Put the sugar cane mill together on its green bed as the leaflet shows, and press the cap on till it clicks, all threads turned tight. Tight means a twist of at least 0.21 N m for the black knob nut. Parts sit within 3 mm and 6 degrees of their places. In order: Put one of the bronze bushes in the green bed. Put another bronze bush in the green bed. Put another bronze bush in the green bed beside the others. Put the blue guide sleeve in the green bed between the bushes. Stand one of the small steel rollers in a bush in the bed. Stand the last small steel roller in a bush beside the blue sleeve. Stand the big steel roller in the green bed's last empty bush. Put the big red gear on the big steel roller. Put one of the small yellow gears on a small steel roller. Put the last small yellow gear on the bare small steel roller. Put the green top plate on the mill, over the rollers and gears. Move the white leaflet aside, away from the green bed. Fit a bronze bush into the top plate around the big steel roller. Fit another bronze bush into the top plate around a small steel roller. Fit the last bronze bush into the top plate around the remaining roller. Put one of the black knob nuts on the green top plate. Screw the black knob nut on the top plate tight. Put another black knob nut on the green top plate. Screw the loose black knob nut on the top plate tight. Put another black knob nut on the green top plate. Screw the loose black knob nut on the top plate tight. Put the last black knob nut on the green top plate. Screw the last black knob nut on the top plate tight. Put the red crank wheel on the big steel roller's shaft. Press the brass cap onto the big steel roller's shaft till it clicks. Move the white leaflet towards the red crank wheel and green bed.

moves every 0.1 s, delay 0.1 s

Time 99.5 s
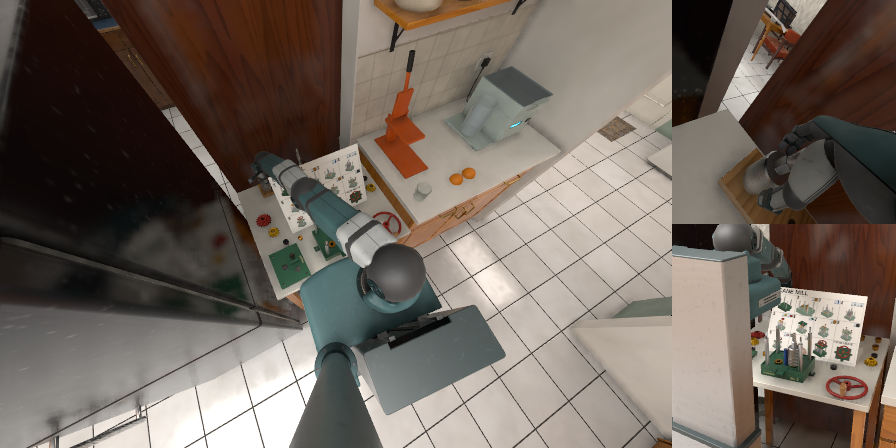C564 R410727422502600498438503578061t515509624i524585626m507585625e480639340

Rt500505500i500496500m500495500
Rt500504500i500496500m500495500
Rt500504500i500496500m500495500
Rt500504500i500495500m500495500
Rt500504500i500495500m500495500
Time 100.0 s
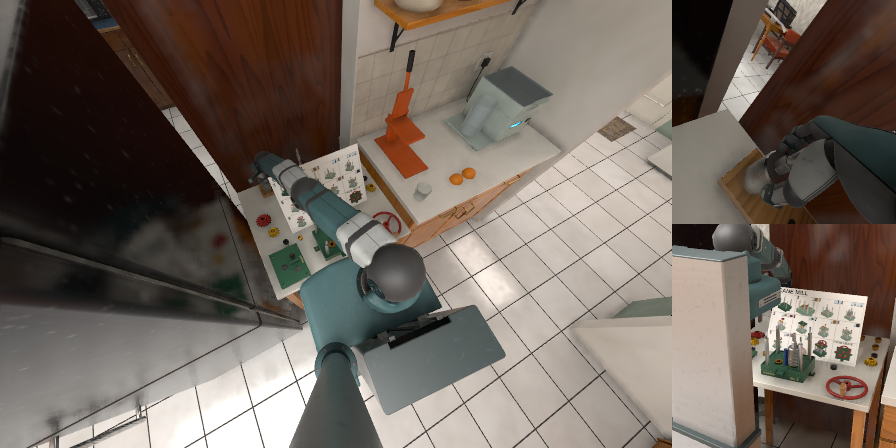C564 R410727422502600498438503578048t516515624i524579626m507577625e480639340

Rt500499500i500494500m500495500
Ri500494500m500495500
Rt499500500i500499500m500499500
Rt500513499i499495499m500496499
Rt501524496i499491498m499491497
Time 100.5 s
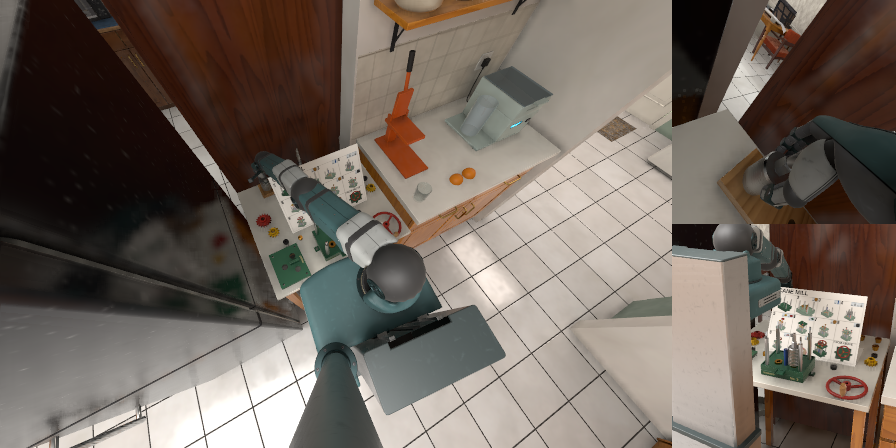C564 R410727422502600498438503578044t515514625i524574626m507573626e480639339

Rt502531492i499486496m499487495
Rm499486495
Rt503530492i498484496m500485495
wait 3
R500496500
R500490499
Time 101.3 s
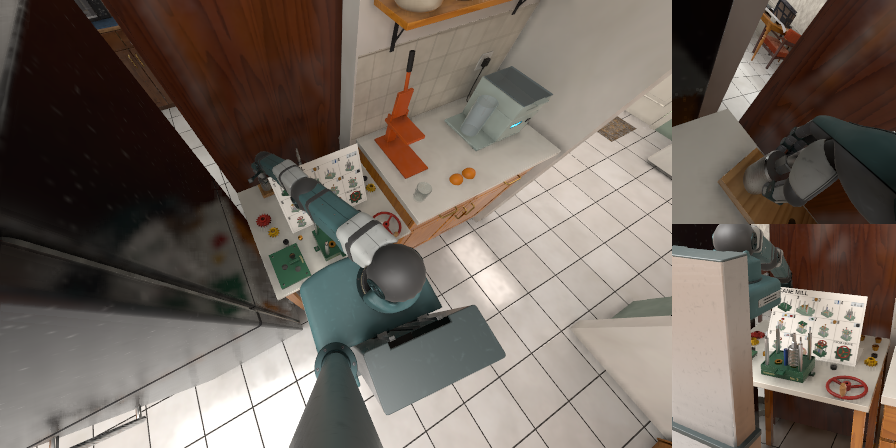C564 R410728422502600497438503578040t515518625i524573625m506573625e480639340

R501480499
R502466499
R508455497
R515451493500501500500
R520451490500502500500
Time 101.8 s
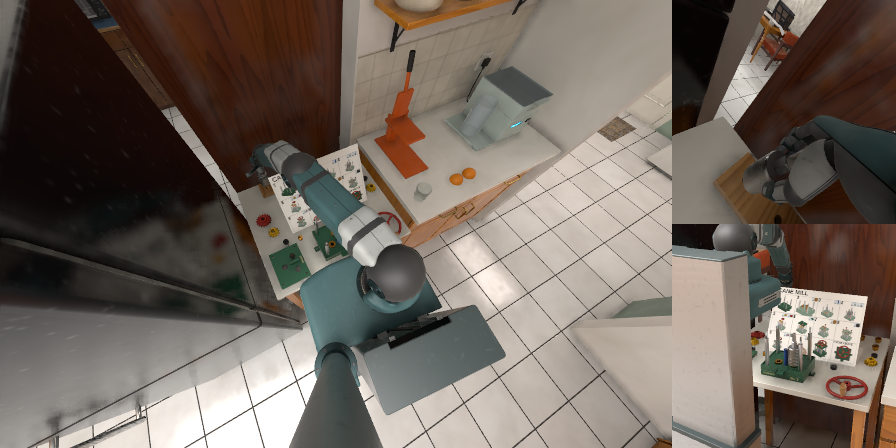C564 R412714421502600498438503578040t516518625i524573625m506573625e478617343

R523452488
R525452488499502500500
R525452488499502500500
R524452489499502500500
R523452490499502499500
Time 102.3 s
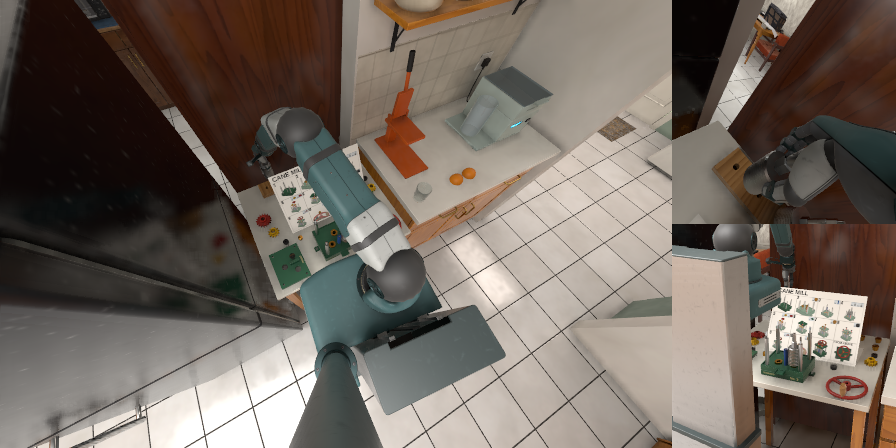C564 R425689414501600498441502581040t516518625i524573625m506573625e485579339

R523452490499502499500
R523452490499502500500
R522453490500502500500
R521454491500502500500
R519459492499502499500
